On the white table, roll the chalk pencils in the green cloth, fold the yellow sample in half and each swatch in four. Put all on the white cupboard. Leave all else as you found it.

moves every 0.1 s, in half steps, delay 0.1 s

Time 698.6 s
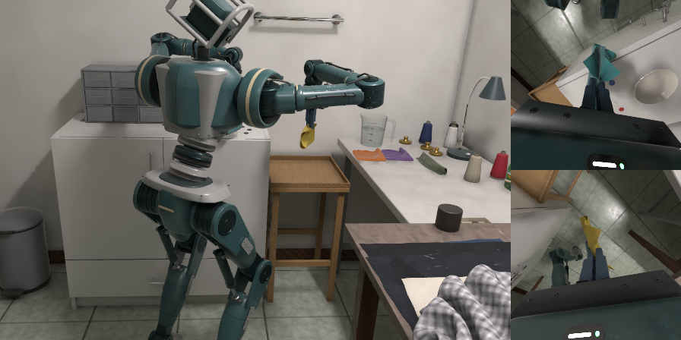C520 R551614672500600500586500449003e587566607 L475610720500600500417500556004e402551735

L500500498 B489512578
B489512575
B490511572
B491511569
B492510564
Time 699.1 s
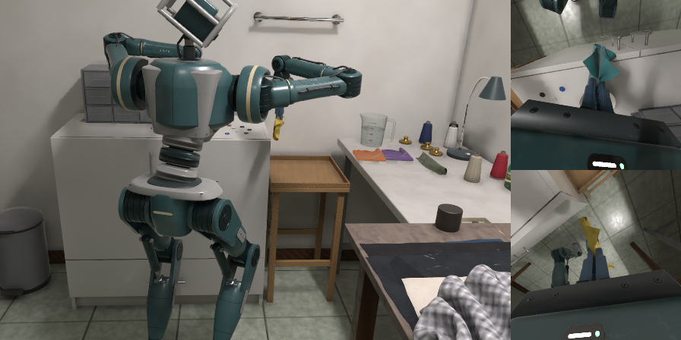C520 R523614696500600500597500477003e577566644 L437610719500600500404500529004e362551712

B493509558
B493508551
L502500500500498502500 B494507545
L500500500 B495506538
B496505530
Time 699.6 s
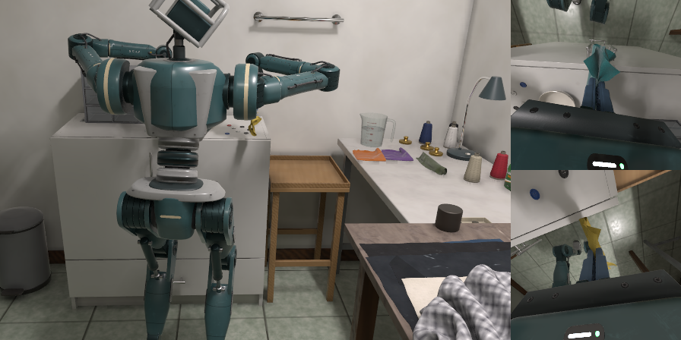C520 R500614707500600500600500498003e563566669 L410610712500600500400500507004e339551689

B497504522
B498503514
B499501507
B501500502
B502501500
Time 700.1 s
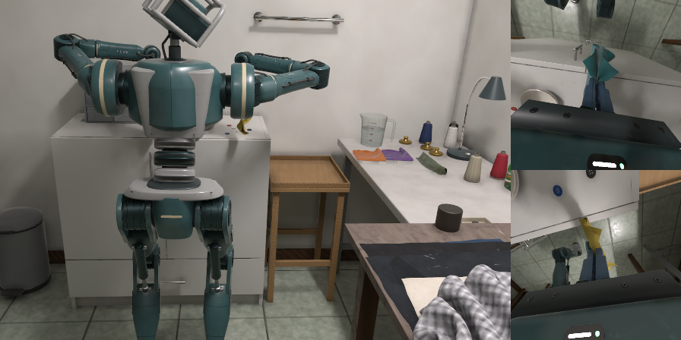C520 R490614710500600500600500506003e557566676 L401610708500600500400500499004e332551680

R500500500 B502502499
B503503500
B504504500
B505505500
B505506500
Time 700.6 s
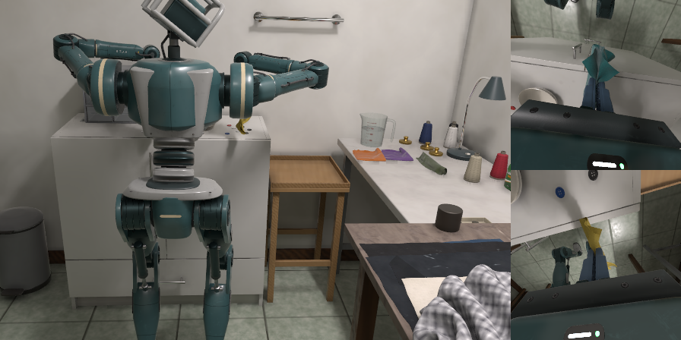C520 R489614711500600500600500506003e556566678 L400610709499600500400499499004e331551682

B506507500
B507507500
B507507500
B507507500
B507507500
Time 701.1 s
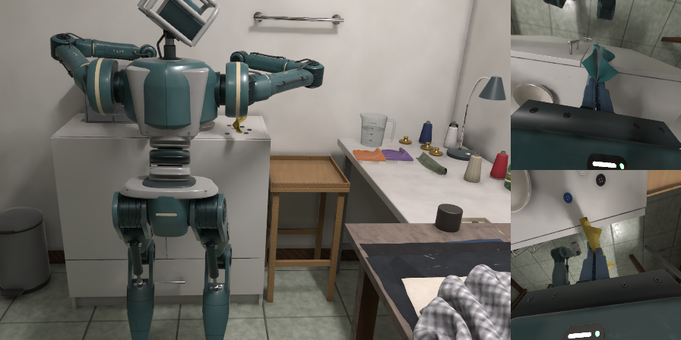C520 R486614715500600500600500505003e552566681 L396610712499600500400499499004e327551685

B507507500
B507507500
B507506500
B507506500
B506506500
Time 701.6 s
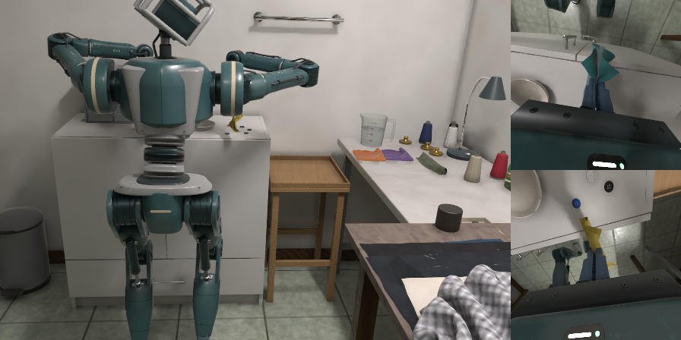C520 R482614718500600500600500506003e548566685 L392610716499600500400499499004e323551688

B505505500
B504504500
B503503500
B502502500
B501502500
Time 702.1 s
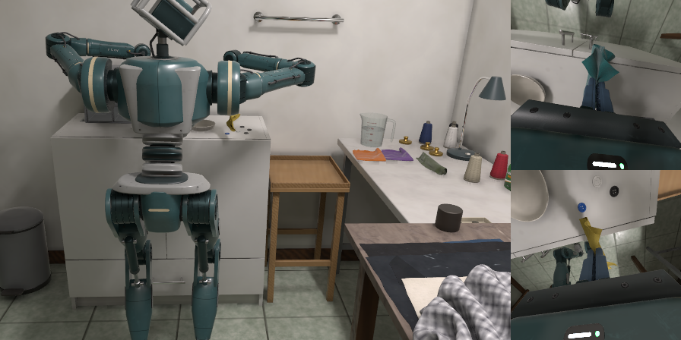C520 R479614721500600500600500506003e545566687 L389610719499600500400499499004e320551691

hold
hold
B501500500
hold
hold
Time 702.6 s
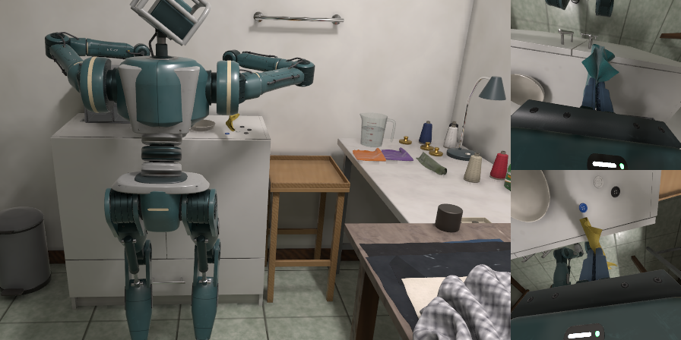C520 R478614721500600500600500506003e545566687 L389610719499600500400499499004e320551691

B501501500
B502502500
B502502500
B502502500
B502502500
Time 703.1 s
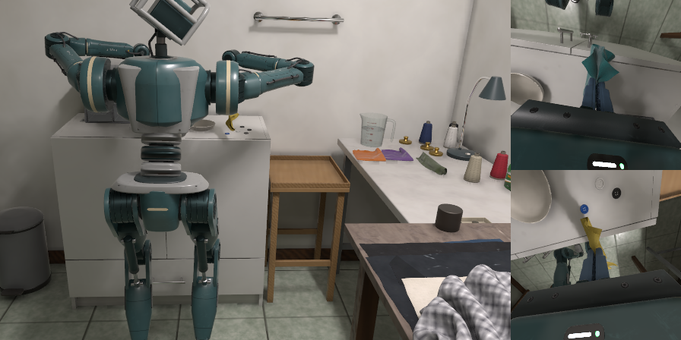C520 R478614722500600500600500506003e544566688 L388610720499600500400499499004e319551692

B502502500
B502503501
B503503500
B503503500
B503503500
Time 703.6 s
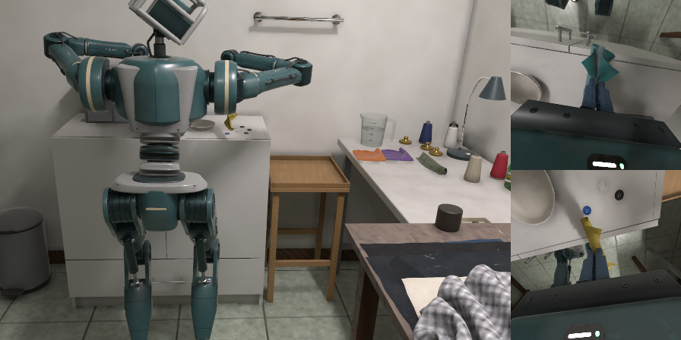C520 R476614723500600500600500506003e542566689 L386610721499600500400499499004e318551693

B503503500
B504503500
B504503500
B500500500
B495495500
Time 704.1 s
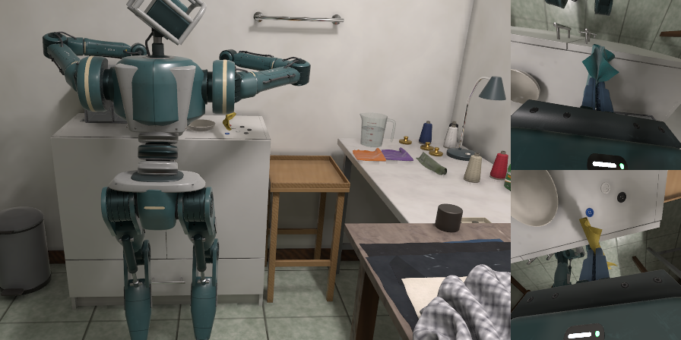C520 R475614724500600500600500505003e541566690 L385610722499600500400499500004e316551695

B492491499
hold
hold
hold
hold
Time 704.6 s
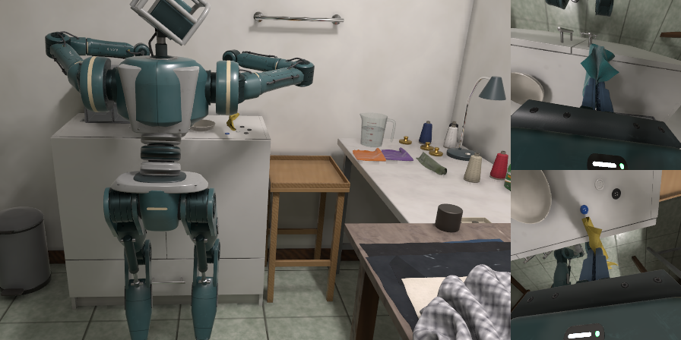C520 R478614722500600500600500505003e544566688 L388610720499600500400499500004e319551693

hold
hold
hold
hold
hold
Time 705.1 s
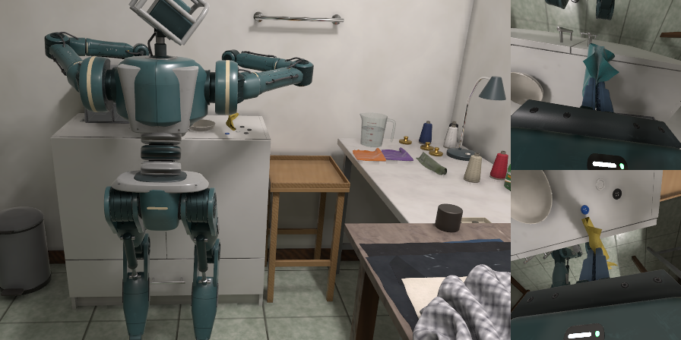C520 R477614722500600500600500505003e544566688 L388610720499600500400499500004e319551693

hold
hold
hold
hold
hold
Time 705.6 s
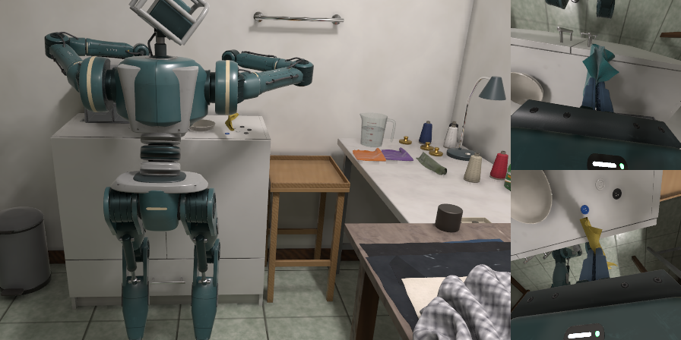C520 R477614722500600500600500505003e544566688 L388610720499600500400499500004e319551693

hold
hold
B498498500
B496496500
B496496500
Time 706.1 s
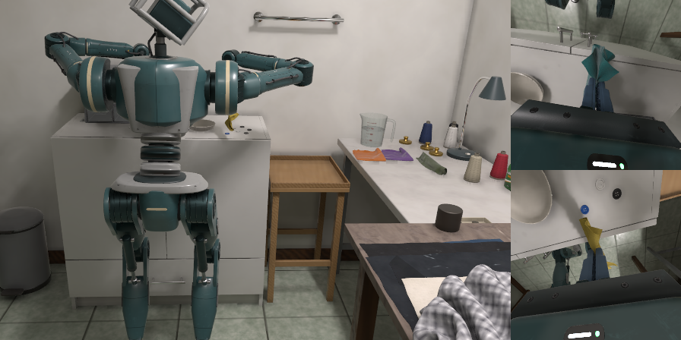C520 R478614722500600500600500505003e544566688 L388610720500600500400500500004e319551693

B500500500
hold
hold
hold
hold
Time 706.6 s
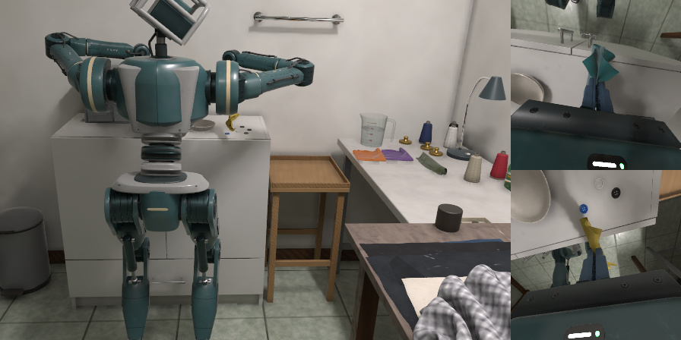C520 R478614722500600500600500505003e544566688 L388610720500600500400500500004e320551692

hold
hold
hold
hold
hold
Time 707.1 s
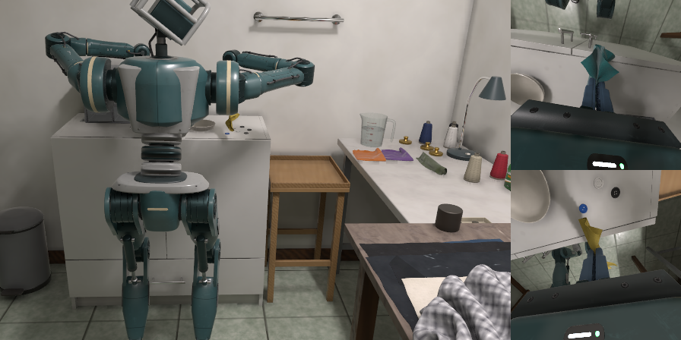C520 R478614721500600500600500505003e544566688 L389610719499600500400499500004e320551692

hold
hold
hold
hold
hold
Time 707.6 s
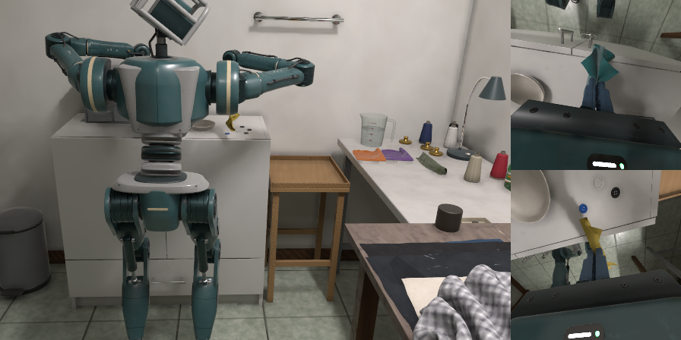C520 R478614721500600500600500505003e544566688 L389610719499600500400499500004e320551692

hold
hold
hold
hold
hold
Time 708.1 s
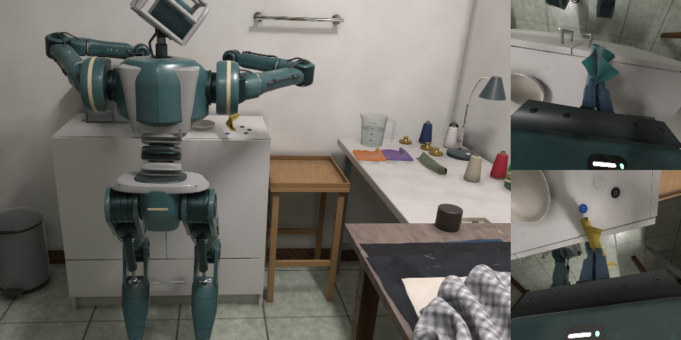C520 R478614721500600500600500505003e544566688 L389610719499600500400499500004e320551692

hold
hold
R495498507502512500500 L498500502500500498500
R490498515504526502500 L496500502502498496500
R481496526504530503500 L495500505501498494500
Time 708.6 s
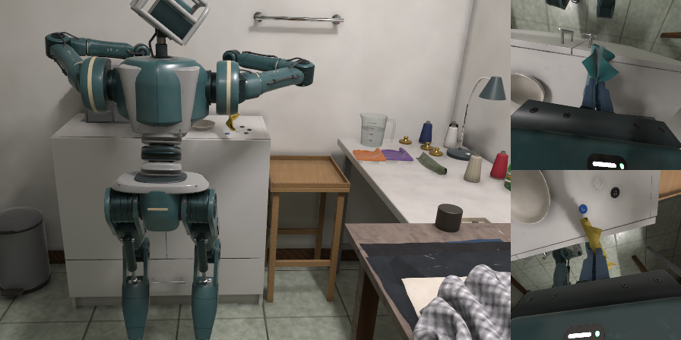C520 R478614722500600500600500502003e544566688 L389610720500600500400500500004e319551692

R474496535504530503500 L493500507501498494500
R467494546504530502500 L487502512502498496500
R464492553504530502500 L483502512502498496500
R460492557504530502500 L482502514501498494500
R457492562506530501500 L480500517501498494500
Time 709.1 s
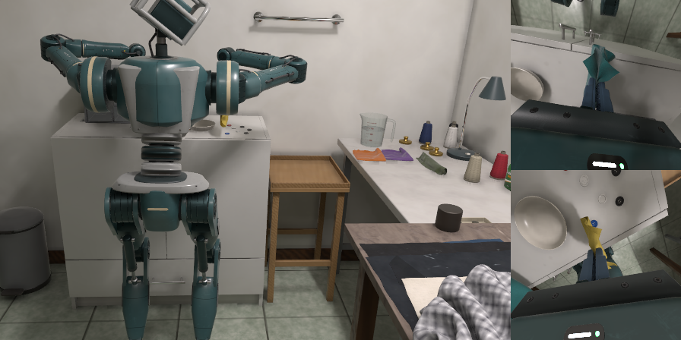C520 R471613733499600504596502473003e537565696 L386610722505600501400505498004e316553689

R457494564506530501500e452488538 L478500517502498496500
R459494561506530503500e452488534 L478502517502498496500
R461494559504530503500e451492532 L476502517501498494500
R462498557504530503500e451494530 L474502519501498494500
R464500555506530503500 L474502519502498496500
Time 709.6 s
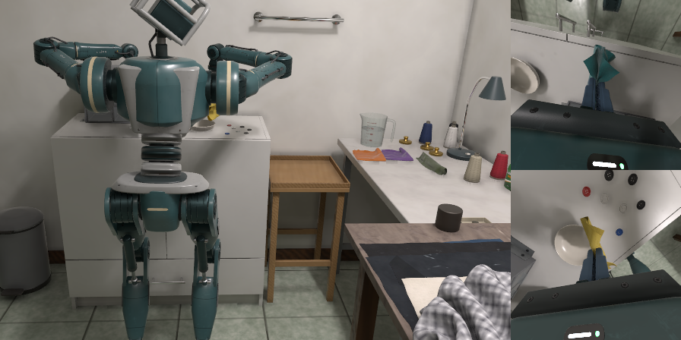C520 R460611750499600509584505447003e524562706 L380611726510599502401510496004e311556685

R466502552509530505500 L474502517502498496500
R466504552509528507500 L474502517502498496500
R464504555507528507500 L474504517501498494500
R464504555507530507500 L474504517501498494500
R466506554509530507500 L476502515502498496500
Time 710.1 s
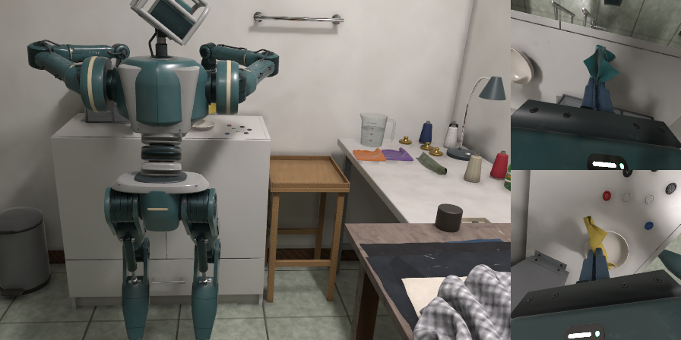C520 R450612765498599515566513426003e512562713 L373611731515599504401515495004e307559681

R468506554509530505500 L478502515502498496500
R468508554507530507500 L479504513503498496500
R470508552507530507500 L481504510501498494500
R475508547509530507500 L483502508501498494500
R479510545509528505500e457498507 L487504506502498496500
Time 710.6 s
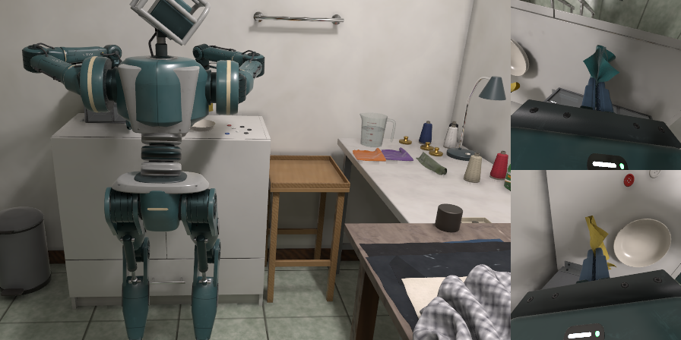C520 R441614780497598522541521411003e498565717 L366612735520598505402520494004e304561678

R483510540509528505500e462498504 L488504503502498496500
R486508538509522507500 L490504501501500494500
R490514537509516507500 L494506501
R492516537509514505500 L496510500500500496500
R492516533509512505500 L494514499500500496500
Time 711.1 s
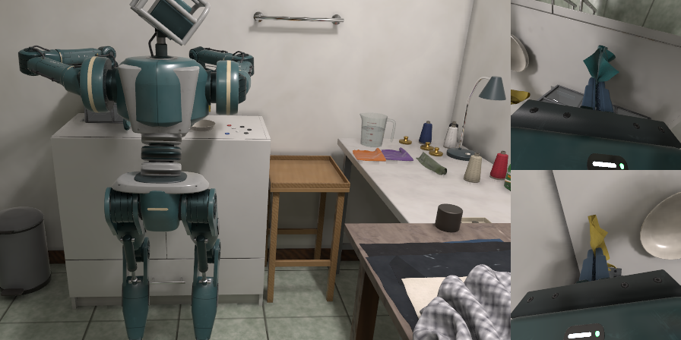C520 R437617791497595530518530406003e488566719 L363614736525597507403525493004e302563675

R493518525511512505500 L494516499499500494500
R496518517509512505500 L496516498501500494500
R499520506506508503500 L496516500
R500522500506502501500 L496518500500500496500
R500524496506500499500 L496518498499498494500
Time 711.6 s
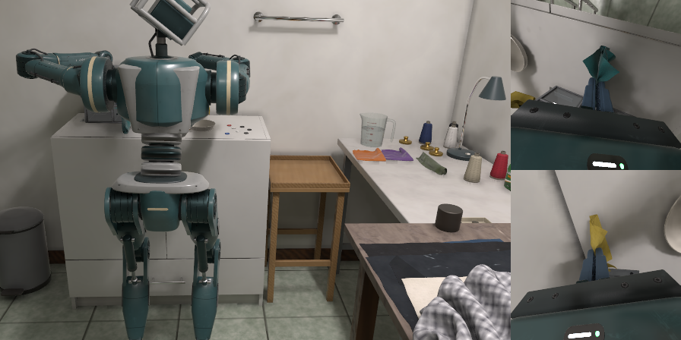C520 R435622797497593538507538408003e485570719 L362618736529596507405529494004e300566673

R501524494504500500500 L494516499
R501522492504500502500 L492516499502500496500
R501520490 L490516501
R501520490502500500500 L488516499500500496500
R501518490502500500500 L488516497499500494500
